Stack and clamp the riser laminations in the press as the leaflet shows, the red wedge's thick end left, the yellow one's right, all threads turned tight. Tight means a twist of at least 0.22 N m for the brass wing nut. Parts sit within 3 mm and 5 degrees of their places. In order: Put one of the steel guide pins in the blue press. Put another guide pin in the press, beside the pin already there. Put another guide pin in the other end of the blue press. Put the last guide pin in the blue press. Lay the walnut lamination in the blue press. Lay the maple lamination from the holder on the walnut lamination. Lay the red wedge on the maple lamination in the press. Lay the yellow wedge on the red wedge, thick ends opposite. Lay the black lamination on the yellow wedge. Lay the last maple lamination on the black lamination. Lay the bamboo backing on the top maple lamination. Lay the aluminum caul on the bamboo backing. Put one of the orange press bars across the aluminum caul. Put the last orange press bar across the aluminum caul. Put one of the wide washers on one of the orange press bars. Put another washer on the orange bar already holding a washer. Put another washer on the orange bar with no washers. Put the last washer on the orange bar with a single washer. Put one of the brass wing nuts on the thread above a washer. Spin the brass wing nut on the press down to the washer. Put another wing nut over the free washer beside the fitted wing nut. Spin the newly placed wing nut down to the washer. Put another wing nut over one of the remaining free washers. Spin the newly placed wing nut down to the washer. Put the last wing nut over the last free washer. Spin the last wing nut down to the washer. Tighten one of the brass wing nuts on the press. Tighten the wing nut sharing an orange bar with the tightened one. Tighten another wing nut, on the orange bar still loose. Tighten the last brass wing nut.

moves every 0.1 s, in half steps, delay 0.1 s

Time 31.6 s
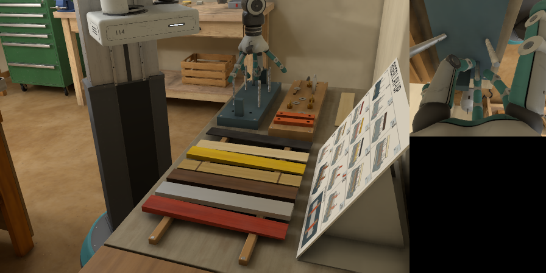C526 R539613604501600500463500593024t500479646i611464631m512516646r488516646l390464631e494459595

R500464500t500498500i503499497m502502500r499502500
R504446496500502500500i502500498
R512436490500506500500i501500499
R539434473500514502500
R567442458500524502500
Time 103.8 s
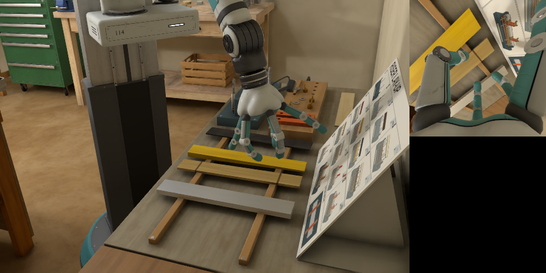C526 R531608453521596483464492407064t500460647i612464629m524532646r476532646l393465635e476475522

R454526577519498525500
R456530575519500525500
R464528561517500521500
R473526543512500514500
R483524524508500508500
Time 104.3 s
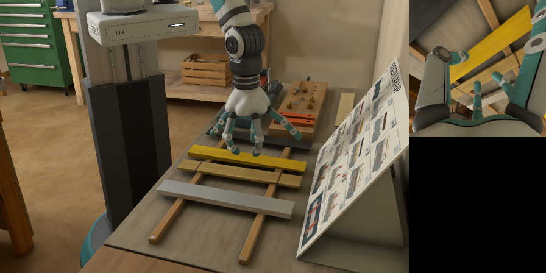C526 R522615469503600498465499406064t500460647i612464629m524532646r476532646l393465635e478474523

R492522510
R496512504
hold
hold
hold
hold
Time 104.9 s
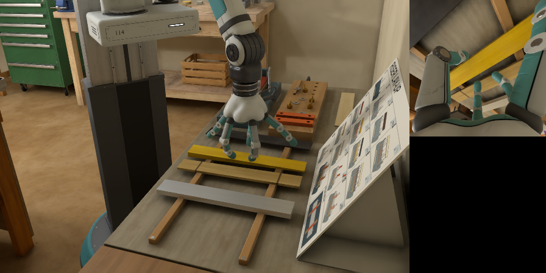C526 R520619471500600500465500406064t500460647i612464629m524532646r476532646l393465635e480477522

R498504498t500503500m498498500r502498500l494498494
R498510498500498500500r501499500l494498495
R498516498498498502500t500508497i498501502m495494498r504495498l496499497
R500518498t500502500i501500500m499499500r501499500l495499496
R500518500t500504499i499500501m498497499r502497499l498500498
R496516500t500508498i496501504m496495498r505494498l501500501
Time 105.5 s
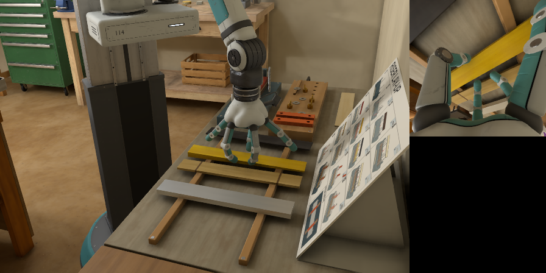C526 R520622471499600499466499406053t500466645i612464630m520528645r479529645l389464631e481480521

R496508500t500499501i500499500m500501501r500501501l499499499
Rt500496501i501500499r499502501
Rt500499501m501501501r499501501
Rt500508497i499501501m496494498r504494498l501501501
Rt500516494i494502505m493489495r508489495l505502504
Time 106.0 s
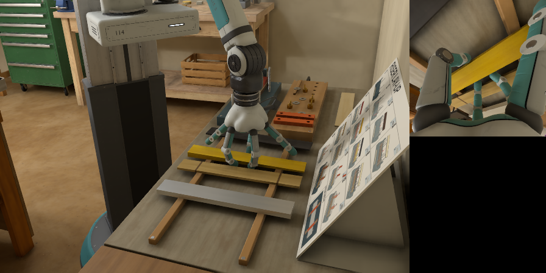C526 R520625471499600499466499406054t500465646i612464630m520529646r479529646l388463630e481481521

Rt500498501i501500499m500499501r500499501l499500499
Rt500502500i501499499m500498500r500499500l499500499
Rt500509497i498500502m497493498r502494498l502501502
Rt500517493i494502505m493488495r506489495l506502505
Rt500515493i494502505
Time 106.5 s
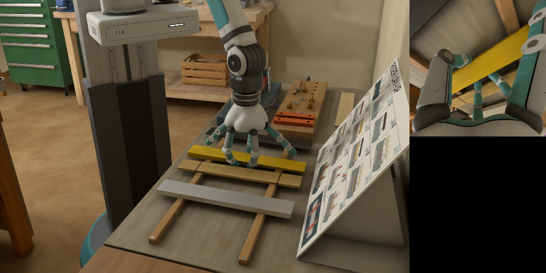C526 R520625471499600499466499406047t500469646i611464631m518526646r482526646l389464631e481481521

Rt500516493i494502505m493488494r506488495l506502505
Ri494502505l506502505
Ri494502504l506502504
Rm495487495l506502504
hold
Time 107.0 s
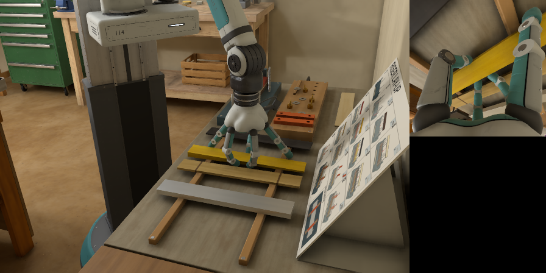C526 R520625471499600499466499406044t500470645i600467640m516525645r483525645l399467639e481481521

R498494500i495502503r505488496l505502503
R498482500i494502504m496488495r504488496l505502503
R498464502
R498440504500498500500m496487495r504487495l505502503
R500426514500494500500
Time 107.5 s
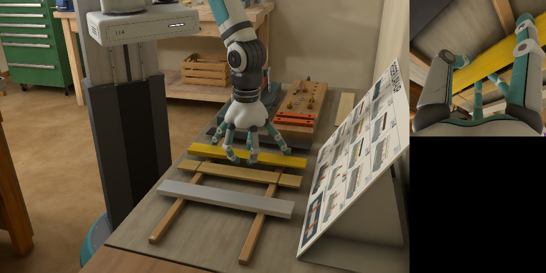C526 R520621470499600499466499406045t500470646i596468642m517525645r483526646l404468642e481479522

R505432544500480500500i499501500
R510448578502466500500
R513460602502456500500
R515466612500452500500i496503502m497487495r503487495
R515468614500450500500
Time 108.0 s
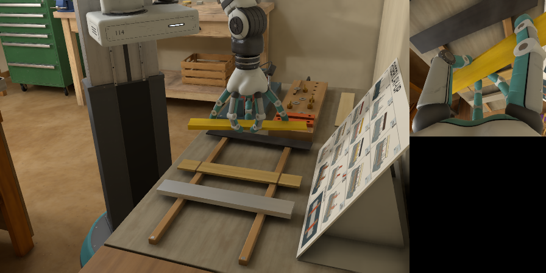C526 R523606486500600499489499401044t500470645i595468642m517525645r483526646l406468643e478464534

R515468614502450502500i495503503r503486495
R515468614502450502500
R515468614502450500500
R515468616502450500500
R515470616502448500500
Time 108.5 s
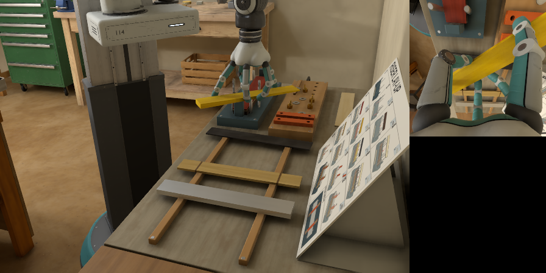C526 R528597517500600499536499407045t500470646i592468644m517525645r483525646l406468643e478452552

R517476617502448500500m498486495r503486495
R516484619502448500500
R516490619502448500500
R517496617502450500500
R515502606502454500500
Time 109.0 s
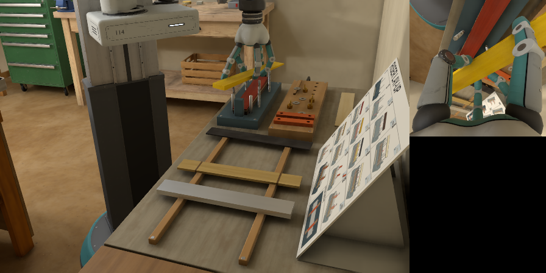C526 R532592549500600499576499435045t500470646i591468644m517525645r483525646l406468643e476446568

R511510590502460500500r502485495
R508518566502470500500
R505526544502482500500
R503530522502490500500m499485495
R500534508
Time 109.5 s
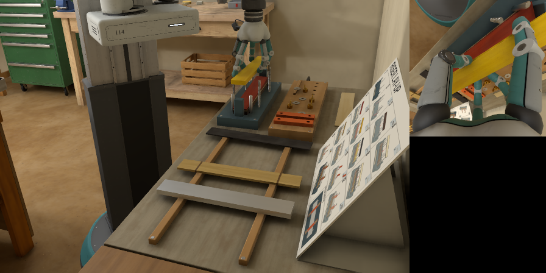C526 R536597572500600499593500464045t500470646i591468644m517525645r483525646l406468643e482449577

R498530502
R498522500
R498510500
R498502500
hold
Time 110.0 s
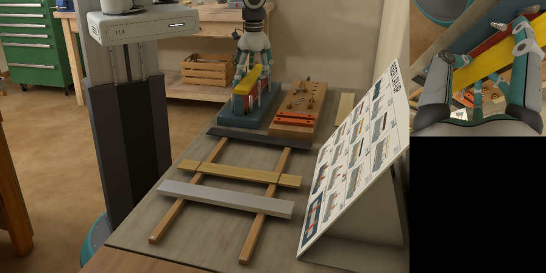C526 R536603572499600500594501465045t500470646i591468644m517525646r483525646l406468643e486452577

Rt500517492m500485495r501485494
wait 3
R496500500492500502500
R498504498488500504500
R498508498492500504500
R498508498
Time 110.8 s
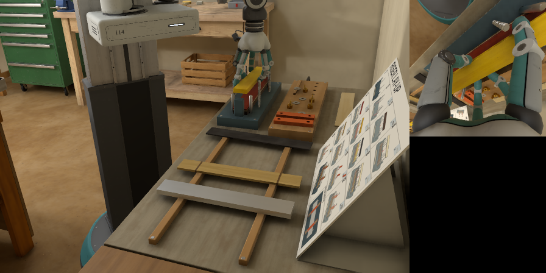C526 R536605572498600495594500465044t500470646i591468644m517525646r483525646l406468643e488453578

R498506502
R498502504r500485495
R498502504500500498500
R498504502502500498500
R498504500504500498500m501486496
